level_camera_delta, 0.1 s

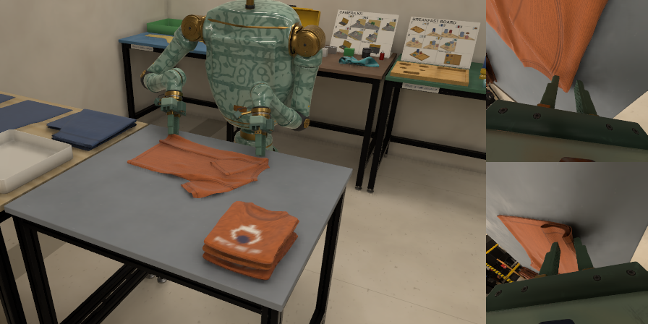R -245 652 1509, 3 82 -58, 36 53 77, 26. L 79 654 1354, 1 85 -52, 36 48 80, 29. Base. Camera 686, 1 45 89, 100 -3 0

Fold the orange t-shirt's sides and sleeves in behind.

R500498502501500500500 L501497501502501500497 B500500500
